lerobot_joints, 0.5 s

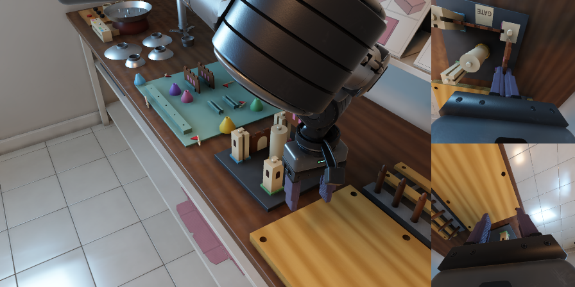R joints 71 72 -107 122 -62 -23 40, 300 -340 221, 0 0 -100, -99 -11 0, 57. L joints 68 10 -106 79 -67 -18 90, 423 21 158, 0 0 -100, 93 36 0, 5. Torso joints 706. Base. Camera 67 -816 748, 11 78 -61, 98 -17 -4
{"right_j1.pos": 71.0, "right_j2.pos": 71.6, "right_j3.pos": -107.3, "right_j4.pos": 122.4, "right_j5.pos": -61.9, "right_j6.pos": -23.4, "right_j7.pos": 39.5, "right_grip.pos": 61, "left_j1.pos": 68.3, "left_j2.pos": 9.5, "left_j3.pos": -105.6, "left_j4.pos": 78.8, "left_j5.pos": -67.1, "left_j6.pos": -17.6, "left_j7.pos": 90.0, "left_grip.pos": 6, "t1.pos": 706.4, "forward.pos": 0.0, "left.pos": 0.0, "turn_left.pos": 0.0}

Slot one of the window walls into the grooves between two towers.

{"right_j1.pos": 71.0, "right_j2.pos": 71.6, "right_j3.pos": -107.3, "right_j4.pos": 122.4, "right_j5.pos": -61.9, "right_j6.pos": -23.3, "right_j7.pos": 39.5, "right_grip.pos": 61, "left_j1.pos": 64.6, "left_j2.pos": 6.7, "left_j3.pos": -109.0, "left_j4.pos": 70.7, "left_j5.pos": -61.1, "left_j6.pos": -17.0, "left_j7.pos": 85.0, "left_grip.pos": 0, "t1.pos": 706.3, "forward.pos": -0.1, "left.pos": 0.0, "turn_left.pos": 0.0}
